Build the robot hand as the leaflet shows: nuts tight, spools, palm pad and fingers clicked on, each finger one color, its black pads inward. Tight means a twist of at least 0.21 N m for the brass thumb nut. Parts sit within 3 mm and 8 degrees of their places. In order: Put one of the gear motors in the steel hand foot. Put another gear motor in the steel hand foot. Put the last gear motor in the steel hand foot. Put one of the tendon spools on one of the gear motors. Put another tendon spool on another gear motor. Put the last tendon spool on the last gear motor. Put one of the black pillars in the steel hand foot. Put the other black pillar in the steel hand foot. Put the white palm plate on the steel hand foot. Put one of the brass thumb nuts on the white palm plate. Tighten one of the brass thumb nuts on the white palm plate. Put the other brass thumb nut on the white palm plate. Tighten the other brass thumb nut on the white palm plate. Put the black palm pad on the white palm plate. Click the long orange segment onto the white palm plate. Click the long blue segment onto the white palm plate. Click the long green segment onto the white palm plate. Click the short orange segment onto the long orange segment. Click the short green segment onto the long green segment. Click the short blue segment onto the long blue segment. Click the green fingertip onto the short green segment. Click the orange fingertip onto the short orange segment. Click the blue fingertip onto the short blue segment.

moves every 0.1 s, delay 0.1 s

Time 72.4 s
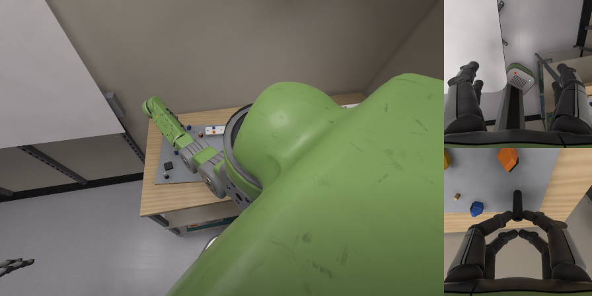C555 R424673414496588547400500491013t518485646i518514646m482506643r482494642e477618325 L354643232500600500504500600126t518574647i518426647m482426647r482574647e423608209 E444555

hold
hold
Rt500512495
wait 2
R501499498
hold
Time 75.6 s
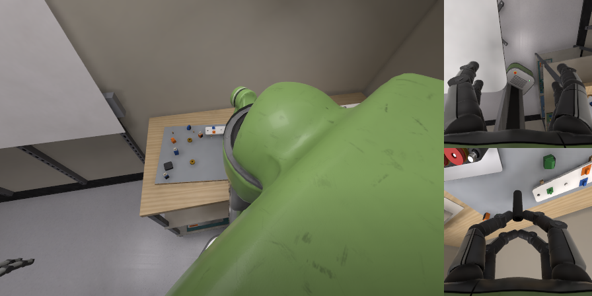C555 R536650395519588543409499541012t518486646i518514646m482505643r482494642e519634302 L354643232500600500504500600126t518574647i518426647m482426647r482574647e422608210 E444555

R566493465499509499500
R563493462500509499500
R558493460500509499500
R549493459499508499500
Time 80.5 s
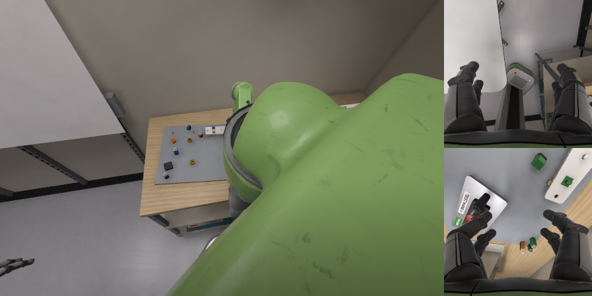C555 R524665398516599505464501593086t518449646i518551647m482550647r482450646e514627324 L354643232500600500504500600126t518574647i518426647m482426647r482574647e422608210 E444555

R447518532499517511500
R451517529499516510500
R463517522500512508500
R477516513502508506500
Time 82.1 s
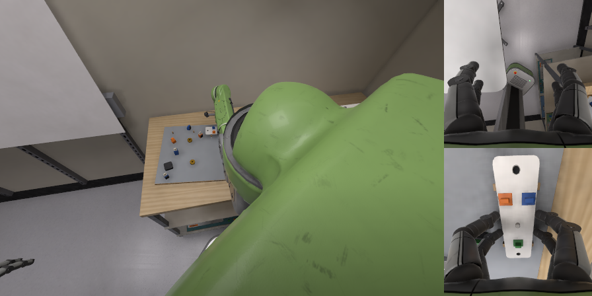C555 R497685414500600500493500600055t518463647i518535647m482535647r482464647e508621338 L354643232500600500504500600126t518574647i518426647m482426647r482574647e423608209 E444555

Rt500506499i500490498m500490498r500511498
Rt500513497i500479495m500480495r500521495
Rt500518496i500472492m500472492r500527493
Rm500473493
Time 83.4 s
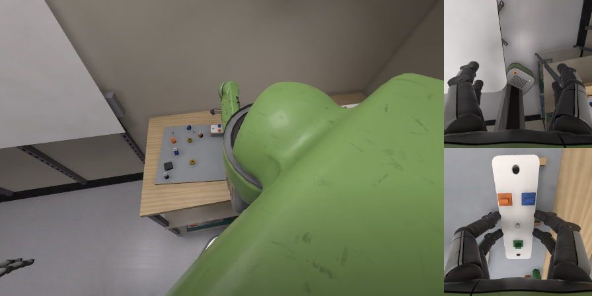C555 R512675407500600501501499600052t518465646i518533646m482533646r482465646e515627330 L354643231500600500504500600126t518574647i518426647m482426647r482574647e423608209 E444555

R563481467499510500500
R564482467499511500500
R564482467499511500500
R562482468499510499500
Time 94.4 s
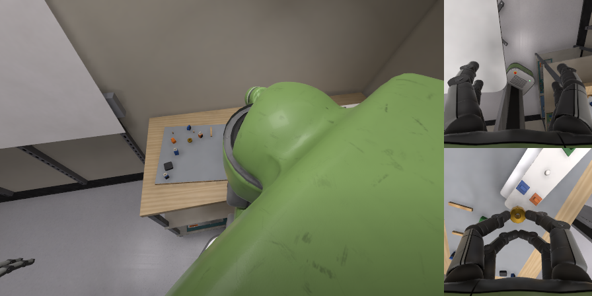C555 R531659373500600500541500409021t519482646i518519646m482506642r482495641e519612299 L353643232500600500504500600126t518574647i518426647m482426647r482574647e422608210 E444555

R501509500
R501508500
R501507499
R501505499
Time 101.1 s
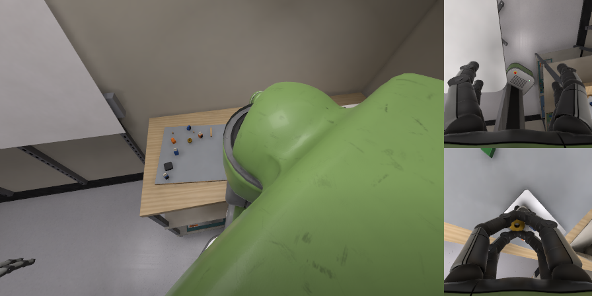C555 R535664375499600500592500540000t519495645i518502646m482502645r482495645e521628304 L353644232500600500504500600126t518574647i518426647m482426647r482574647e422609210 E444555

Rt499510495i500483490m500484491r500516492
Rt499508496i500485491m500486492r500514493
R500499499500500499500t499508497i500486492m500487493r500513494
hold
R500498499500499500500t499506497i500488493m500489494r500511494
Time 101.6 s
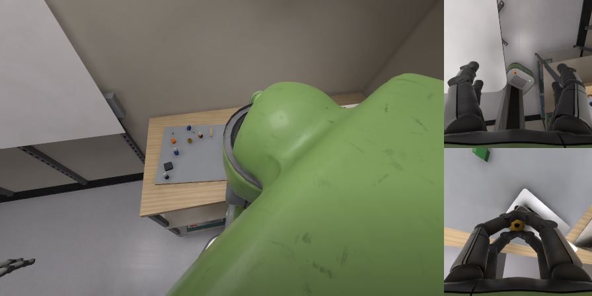C555 R535664375500600500592500539000t519495645i518502646m482502645r482495645e521628304 L353644232500600500504500600126t518574647i518426647m482426647r482574647e422609210 E444555

R501499499500498501500t499500499i500498497m500498498r500503498
R501499499500497500500t499492501i500509500m500509501r500493501
R501498499500496500500t499490502i500513502m500512502r500491502
R501498499500484500500t499489502i500514502m500513502r500490502
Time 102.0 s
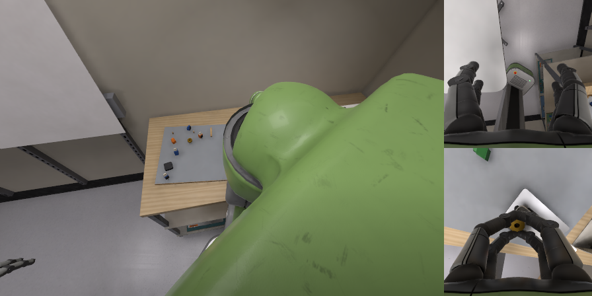C555 R535664375500600500591500542000t519491645i518505645m482506645r482492645e521628304 L353644232500600500504500600126t518574647i518426647m482426647r482574647e422609210 E444555

R500499499500463500500t499492501i500512501m500511501r500491501
R500500499500447500500t500496500i500504500m500504500r500495500
R501500499500442500500t500501500i500499500m500499500r500500499
R501500498500442500500i500498500m500498500r500502500
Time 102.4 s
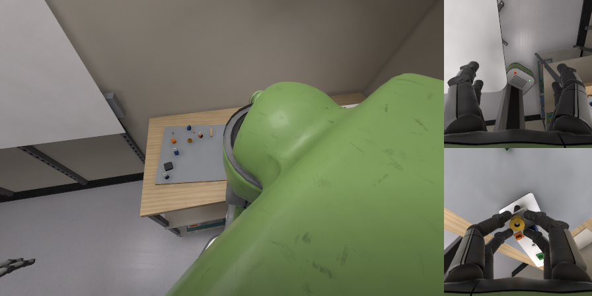C555 R535664375500600500553500585019t518482647i518517646m482517647r482482647e521625303 L353644232500600500504500600126t518574647i518426647m482426647r482574647e422609210 E444555

R500499499500442500500
R500499499500441500500
R500500499500441500500
R501500499500442500500
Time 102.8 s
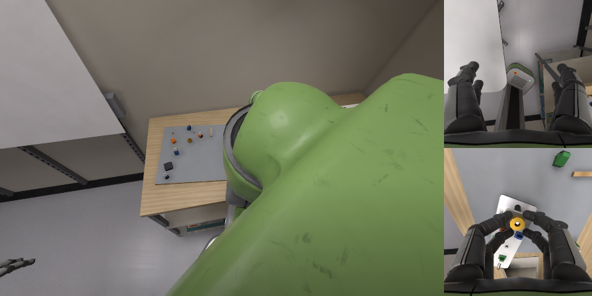C555 R535664375500600500469500595015t518484647i518516646m482515647r482484647e521621302 L353644232500600500504500600126t518574647i518426647m482426647r482574647e422609210 E444555

R501499499500442500500
R501499499500442500500
R500500499500442500500
R500499499500442500500
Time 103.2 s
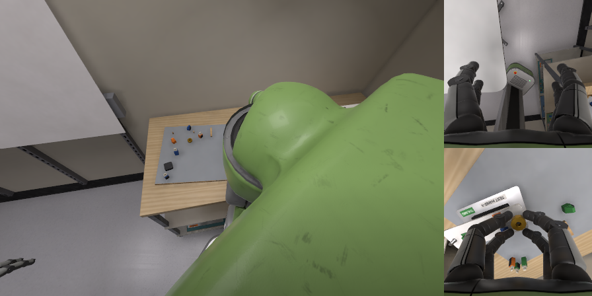C555 R535664375500600500408500538015t518484647i518516646m482515647r482485647e520617301 L353644232500600500504500600126t518574647i518426647m482426647r482574647e422609210 E444555

R500499499500442500500
R501499499500442500500
R501500499500441500500
R501500499500442500500
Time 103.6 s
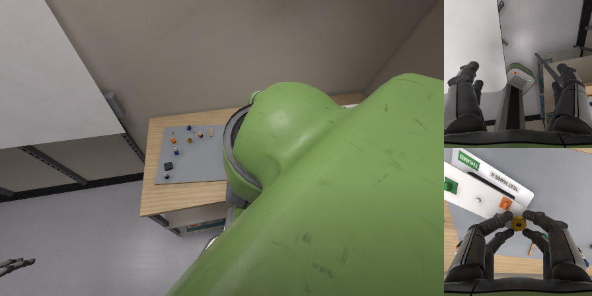C555 R535664375500600500407500464015t518484647i518516646m482515647r482485647e520614301 L353644232500600500504500600126t518574647i518426647m482426647r482574647e422609210 E444555

R500499499500442500500e500497499
R500499498500442500500e500501499
R501499499500441500500e500501500
R501499499500441500500
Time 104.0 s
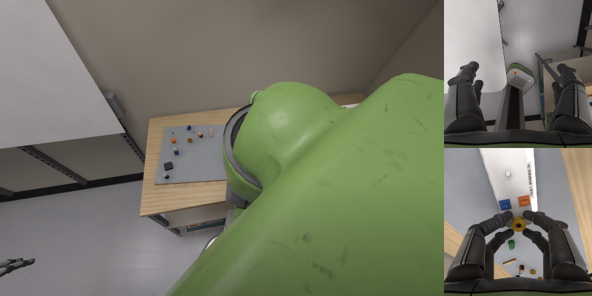C555 R535664375500600500467500406015t518484647i518516646m482515647r482485647e520612300 L353643232500600500504500600126t518574647i518426647m482426647r482574647e422608210 E444555

R501499499500442500500e500500499
R500500499500442500500e500504500 Le499500500
R501499499501441500500
R501499499500441500500
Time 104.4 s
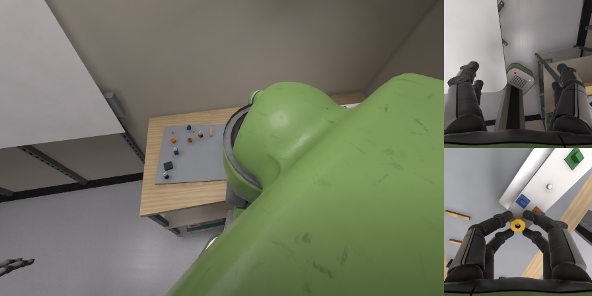C555 R535663375501600500560500420015t518484647i518516646m482515647r482485647e520611300 L353643232500600500504500600126t518574647i518426647m482426647r482574647e422608210 E444555

R501499499500442500500
R500500499500455501500
R500500499500478501500
R501499499500494500500
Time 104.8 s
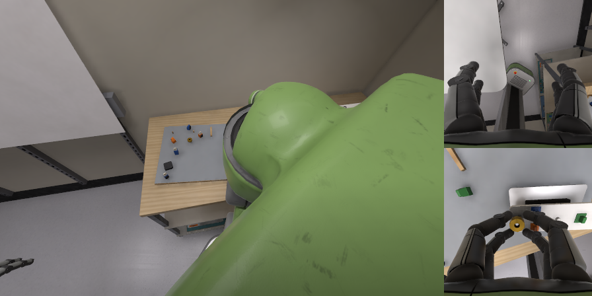C555 R535663375500600500598500480015t518484647i518516646m482515647r482485647e520608300 L353643232500600500504500600126t518574647i518426647m482426647r482574647e422608210 E444555

hold
hold
R500500500500502500500t500505500i500495500m500495500r500505500
R500500500500503500500
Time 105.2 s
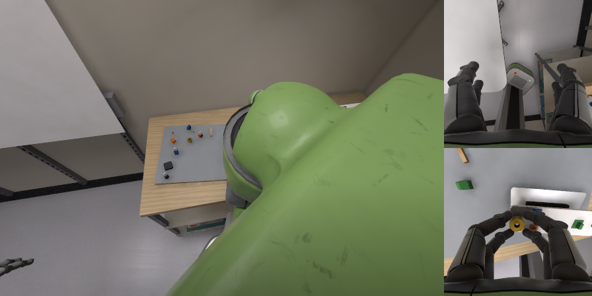C555 R535663375500600500598500481015t518485647i518516646m482515647r482485647e520608300 L353643232500600500504500600126t518574647i518426647m482426647r482574647e422608210 E444555

R500499499500504500500t500505500i500495500m500495500r500505500e500505500
R501499499501504500500t500505500i500495500m500495500r500500499
R501500499500503500500t500505500i500495500m500499500r500499499
R501499499500507500500t500505500i500495500
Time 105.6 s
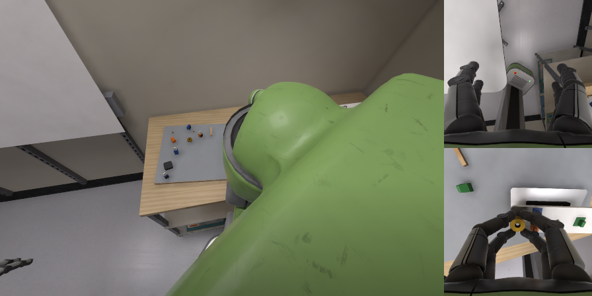C555 R535662375500600500597500477004t518490647i518510647m482511647r482488647e520609300 L353642232500600500504500600126t518574647i518426647m482426647r482574647e422607210 E444555

R500500499500526500500t500502499i500499499m500497498r500502499
R501500499500546500500t500506496i500491495m500488495r500511496
R501500499500555500500t500513493i500482491m500479491r500520492
R501499499500557500500t500517492i500478489m500475488r500523490
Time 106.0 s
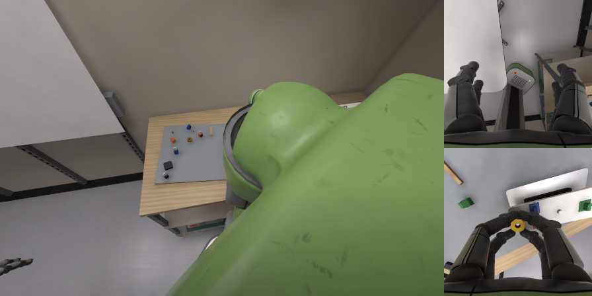C555 R535663375500600500576500435000t518493646i518506645m482509646r482490645e520612300 L353642232500600500504500600126t518574647i518426647m482426647r482574647e422607210 E444555

R501499499500557500500t500516492i500480489r500521490
R501499500500557500500i500480489
R501498501501557500500
R502498501501557500500
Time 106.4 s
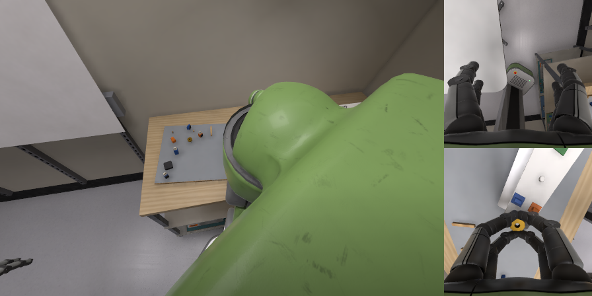C555 R535663375500600500501500400000t520497645i518503645m482503645r482496644e521617301 L354642232500600500504500600126t518574647i518426647m482426647r482574647e422607210 E444555

R502498501500557500500
R502498500500557500500
R502498500500558500500
R502498500500558500500i500480489
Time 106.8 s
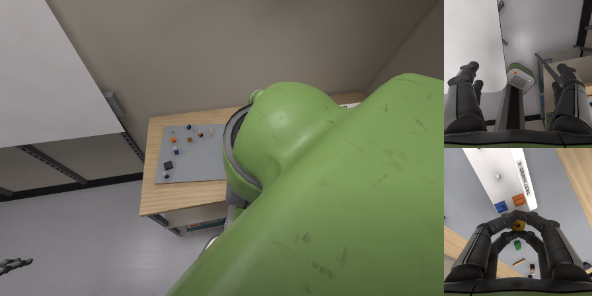C555 R535663375500600500426500433000t520497645i518504645m482503645r482496644e521621302 L354642232500600500504500600126t518574647i518426647m482426647r482574647e423607210 E444555

R502498500500557500500e501503502
R502498500500557500500e500498501
R502498500500557500500e500497500
R502498499500557500500
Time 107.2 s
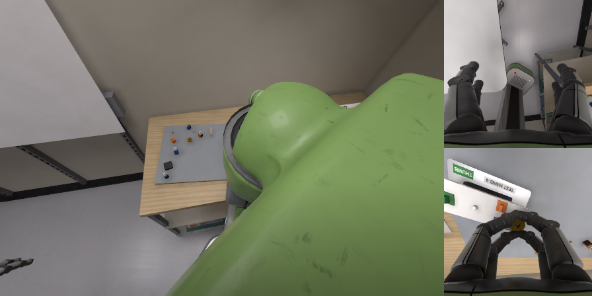C555 R535663375500600499400500501000t520497645i518504645m482503645r482496644e521622303 L354642232500600500504500600126t518574647i518426647m482426647r482574647e422607210 E444555

R502498499500557500500e500502501
R502498499500557500500e500500501
R502498499500557500500r500516492e500499501
R502498499500558499500e500500500
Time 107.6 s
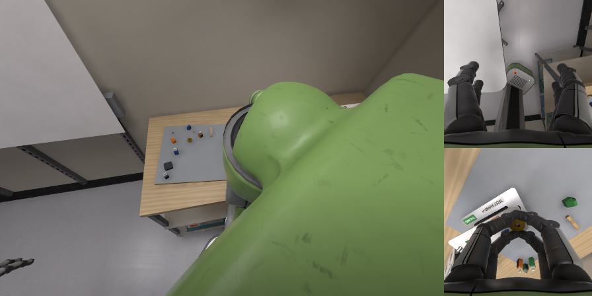C555 R535664375499600499443500582000t520497645i518504645m482503645r482496644e521623303 L354643232500600500504500600126t518574647i518426647m482426647r482574647e422608209 E444555

R502498499500557499500e500500500
R502498499501557500500r500516491e500500499
R501498499501557500500e500499499
R501498498500558500500t498513493
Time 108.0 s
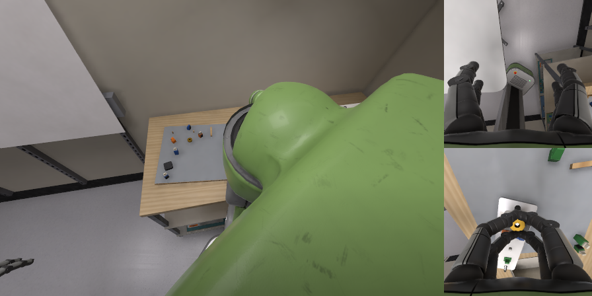C555 R535664375500600500513500599000t520497645i518504645m482503645r482496644e521623303 L354643232500600500504500600126t518574647i518426647m482426647r482574647e422608209 E444555

R501498499500558500500
R501498499500553500500
R500498499500533500500
R500498499500512500500
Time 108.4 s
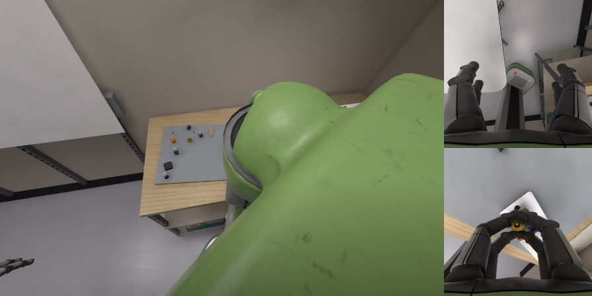C555 R535664375500600500586500551000t520496645i518503645m482503645r482496644e521627304 L353643232500600500504500600126t518574647i518426647m482426647r482574647e422608210 E444555

hold
Rt499512494i500484491m500485491r500513493
Rt499509496i500487494m500488494r500510495
R500498499501499500500t499504497i500493496m500494496r500505497
R500498499501497500500t499495500i500504500m500504500r500496501
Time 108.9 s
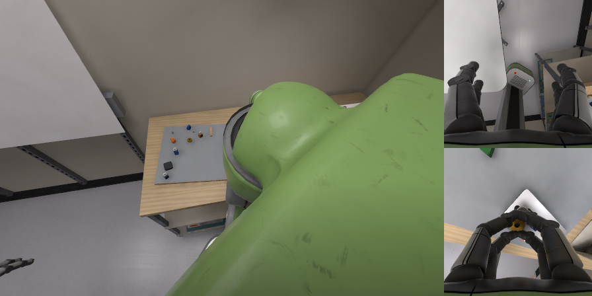C555 R535664375500600500588500548000t520497646i518503645m482503645r482496644e521627304 L353643232500600500504500600126t518574647i518426647m482426647r482574647e422608210 E444555

R500499499500496500500t499489501i500511501m500512501r500490502
R501498499500493500500t499488502i500512502m500512502r500490502
R501499499500475500500t499490501i500512502m500512502r500490502
R500500499500455500500t499497501i500506501m500506501r500493502
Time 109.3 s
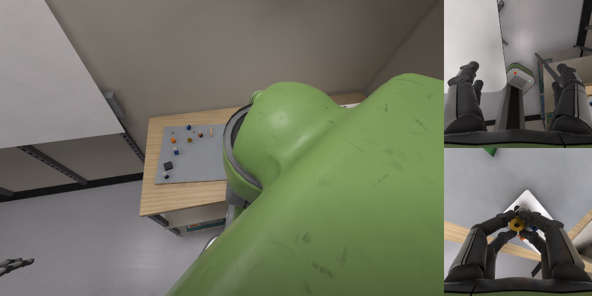C555 R535663375500600501582500557012t519485647i518513646m482513646r482487646e521626304 L353643232500600500504500600126t518574647i518426647m482426647r482574647e422608210 E444555

R500500499500445500500t499500500i500501500m500501500r500498501
R501500499500444500500t500502500r500501500
R501500499500444500500
R501499499500443500500i500499500m500499500
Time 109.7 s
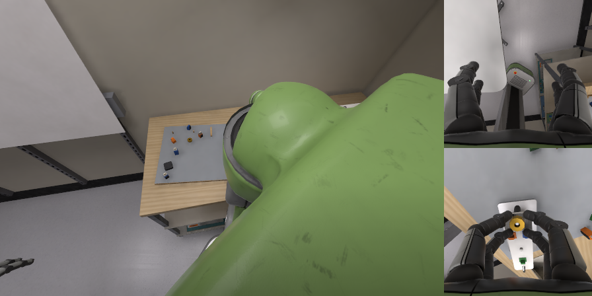C555 R535664375500600500517500599016t518484647i518516647m482516647r482484647e521623303 L353643232500600500504500600126t518574647i518426647m482426647r482574647e422608210 E444555

R500499498500443500500
R500499499500443500500
R501499499500444500500
R501499499500444500500
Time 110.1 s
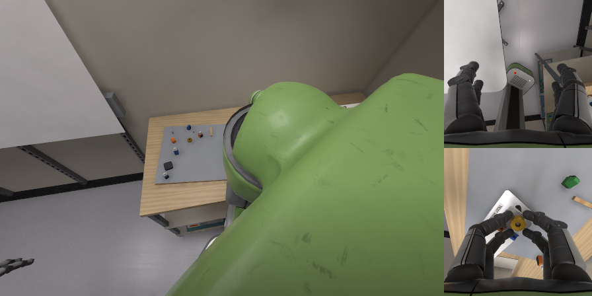C555 R535664375500600500437500578014t519485647i518516647m482516647r482484647e521619302 L353643232500600500504500600126t518574647i518426647m482426647r482574647e422608210 E444555

R501500499500444500500
R500499499500443500500
R500499499500443500500
R500499499500443500500
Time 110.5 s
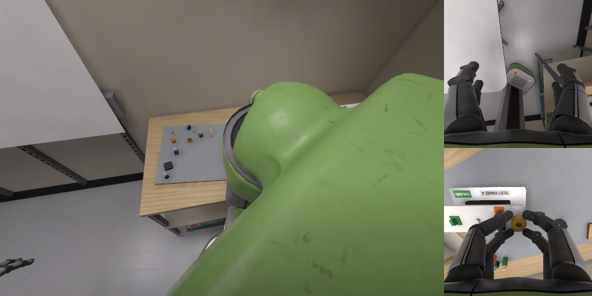C555 R535664375500600499400500505014t519485647i518515647m482515647r482484647e520615301 L353643232500600500504500600126t518574647i518426647m482426647r482574647e422608210 E444555

R501499499501444500500
R501499499501444500500
R501499499500444500500e500497500
R501500499500443500500e500501501
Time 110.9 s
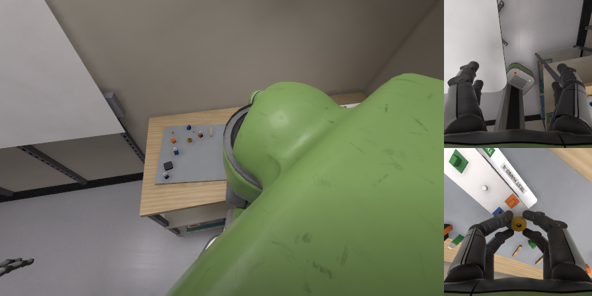C555 R535663375500600500430500429014t519485647i518515647m482515647r482484647e520612300 L353643232500600500504500600126t518574647i518426647m482426647r482574647e422608210 E444555

R501500500500443500500
R500499499500444500500e500501500 Le499499500
R500499499500444500500e500503500
R501499499500443500500e500501500
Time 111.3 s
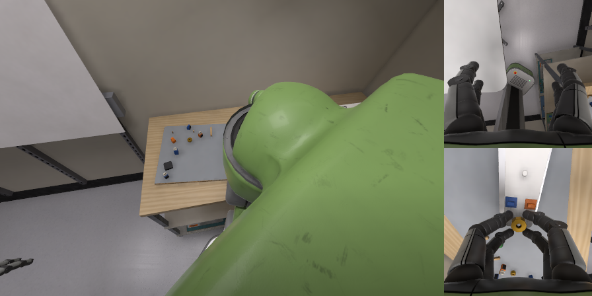C555 R535663375500600500506500400014t519485647i518515647m482515647r482484647e520612300 L353642232500600500504500600126t518574647i518426647m482426647r482574647e422607210 E444555

R501499499500443500500e500500500
R501500499500444500500
R500500499500444500500
R500499499500443500500
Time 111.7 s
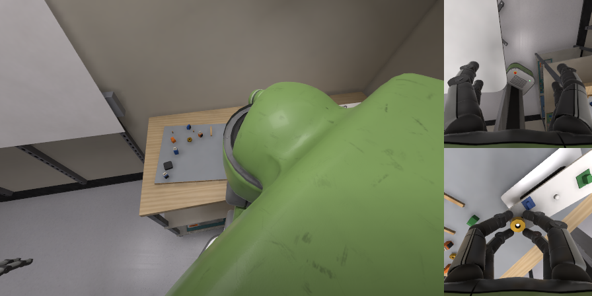C555 R535663375501600500578499438014t519485647i518515647m482515647r482484647e520610300 L353642232500600500504500600126t518574647i518426647m482426647r482574647e422607210 E444555

R501499499500443501500
R501499499500447501500
R501499499501467500500
R501500499501488500500
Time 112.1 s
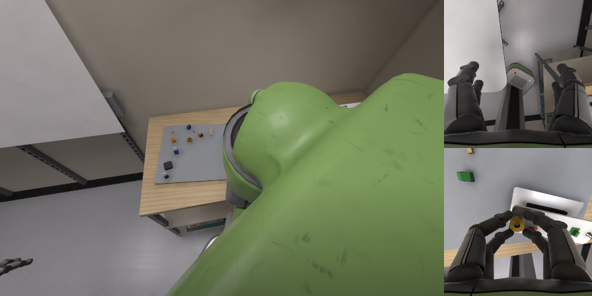C555 R535663375500600500600500505014t519485647i518515647m482515647r482484647e520607300 L353642232500600500504500600126t518574647i518426647m482426647r482574647e422607210 E444555

hold
hold
R500499499499502500500t500503500i500497500m500497500r500503500
R500499499499503500500t500505500i500495500m500495500r500506500
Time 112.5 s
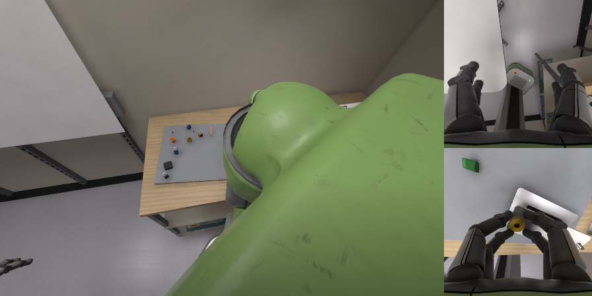C555 R535663375500600501599500515014t519485647i518515647m482515647r482484647e520607300 L353642232500600500504500600126t518574647i518426647m482426647r482574647e422607210 E444555

R500499499500504500500t500505500i500495500m500495500e500505501
R501499499500504500500t500505500i500494500m500495500r500506500
R501499499500503500500t500505500i500494500m500495500r500506500
R501499499500507500500t500500499i500494500m500495500r500501500
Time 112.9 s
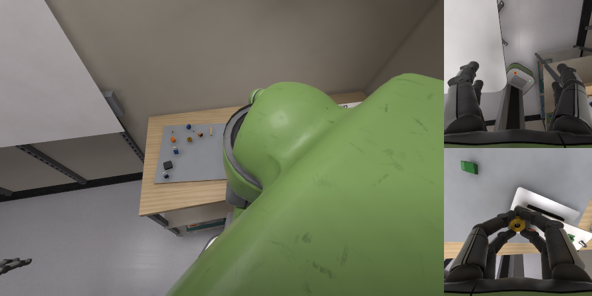C555 R535662375500600500599500510003t519490647i518509647m482510647r482490647e520607300 L353641232500600500504500600126t518574647i518426647m482426647r482574647e422606210 E444555

R501500499500525500500t500504498i500495498m500494498r500507497
R501500499500545500500t500510495i500488493m500486493r500515492
R501499499500555500500t500517492i500480488m500478488r500523488
R501499500500556500500t500516492i500480488m500479488r500523488
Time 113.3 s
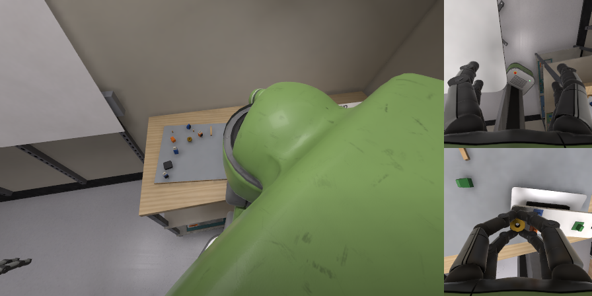C555 R535662375500600500594500465000t519493646i518505646m482506646r482493646e520610300 L353641232500600500504500600126t518574647i518426647m482426647r482574647e422606210 E444555

R501498500500556500500
R501498500500557499500r500521489
R501498500500557499500
R501498500501556500500
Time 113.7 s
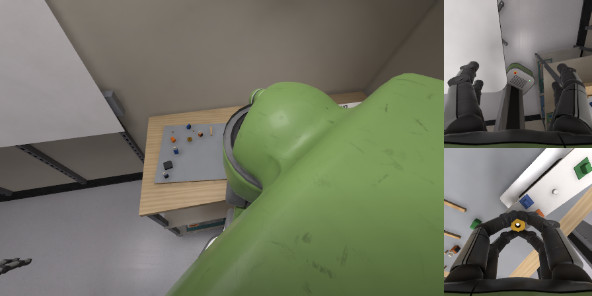C555 R535662375500600499536499407000t519494646i518505645m482506646r482495646e520615301 L354641232500600500504500600126t518574647i518426647m482426647r482574647e422606210 E444555

R501499500501556500500
R501499499500557500500
R501498499500557500500
R502498500500556500500
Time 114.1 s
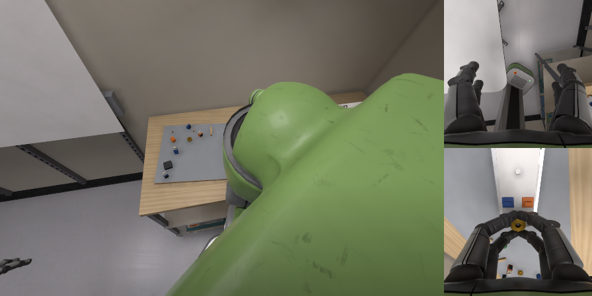C555 R535662375500600500464500407000t519494646i518505645m482506646r482495646e521619302 L354641232500600500504500600126t518574647i518426647m482426647r482574647e422606210 E444555

R502499500500556500500
R501498499500556500500e500501502
R501498499500556500500
R501499500500557500500e500500502
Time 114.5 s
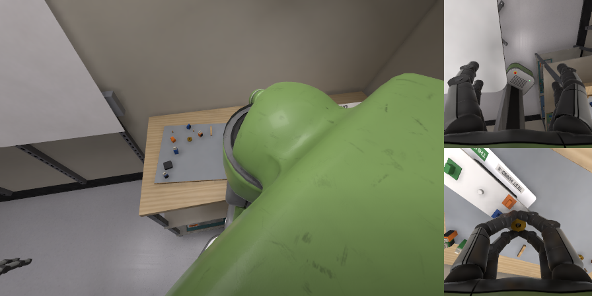C555 R535663375500600500404500473000t519494646i518505646m482506646r482495646e521623303 L354642232500600500504500600126t518574647i518426647m482426647r482574647e422607210 E444555

R501498499500557500500e500499502
R501498499500556500500e500498501
R501499500500556500500e500499501
R501499499501557500500e500500501
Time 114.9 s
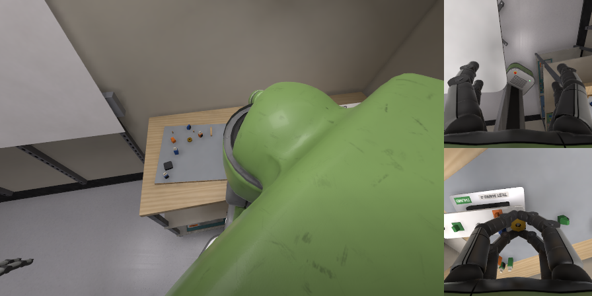C555 R535663375500600500416501554000t519494646i518505646m482506646r482495646e521623303 L354642232500600500504500600126t518574647i518426647m482426647r482574647e422607210 E444555

R501498499501557500500e500500501
R501499500500556501500e500499501
R501499500500556501500e500499502
R501498499500557500500e500500501
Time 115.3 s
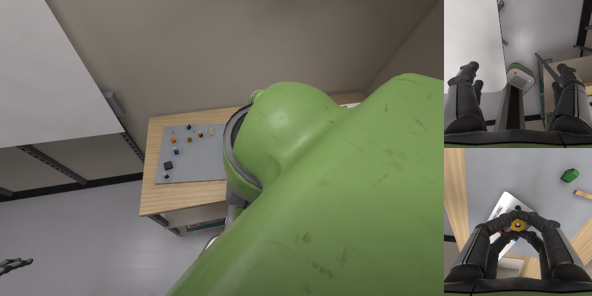C555 R535663375500600500484500599000t519494646i518505645m482506645r482495646e521623303 L354642232500600500504500600126t518574647i518426647m482426647r482574647e422607210 E444555

R501498499500557500500e500500501
R501499499500556500500
R501499499501556500500e500505502
R501498499501553499500
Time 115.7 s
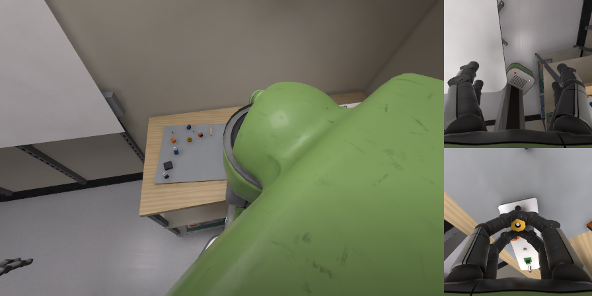C555 R535663375500600500563500578000t519494646i518505645m482506645r482495646e521624303 L354642232500600500504500600126t518574647i518426647m482426647r482574647e422607210 E444555

R501498499500533500500
R501499500500512500500
hold
R501498499
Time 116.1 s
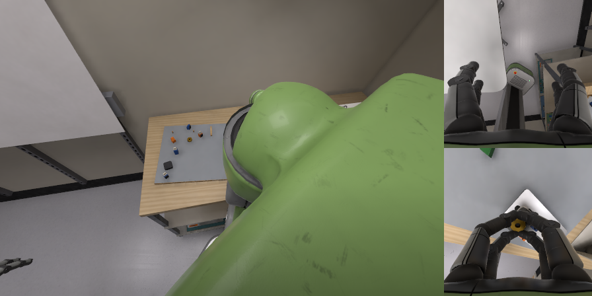C555 R535663375500600500588500547000t519494646i518505645m482506645r482495646e521625304 L354642232500600500504500600126t518574647i518426647m482426647r482574647e422607210 E444555

hold
Rt499514493i500480489m500480489
R501498499500499500500t499509495i500487493m500487493r500514492
R501498499500497500500t499499499i500500498m500499498r500500498
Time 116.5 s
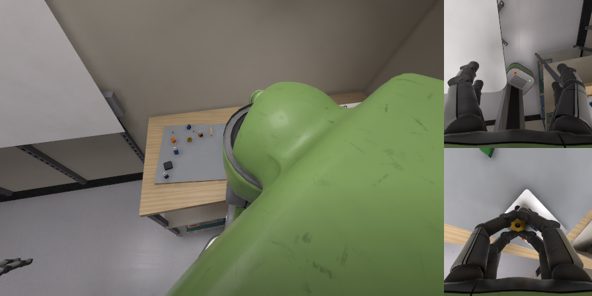C555 R535663375500600500588500547000t519494646i518505645m482506645r482495646e521625303 L354642232500600500504500600126t518574647i518426647m482426647r482574647e422607210 E444555

R501499499500496500500t500492501i500509501m500508501r500491501
R501498499500493500500t500491501i500511501m500509501r500490501
R501498499500475500500t500492501i500511502m500510502r500490501
R500500499500455500500m500505501r500493500
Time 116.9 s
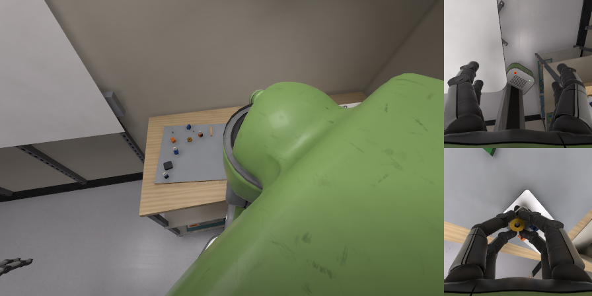C555 R535663375500600500583500556011t519486646i518513646m482513646r482487646e521624303 L353642232500600500504500600126t518574647i518426647m482426647r482574647e422607210 E444555

R500500499500446500500t500499500i500501500r500498500
R500500499500444501500t500501500i500499500m500499500r500501500
R500500499500444501500m500499500r500502500
R501499499500444500500
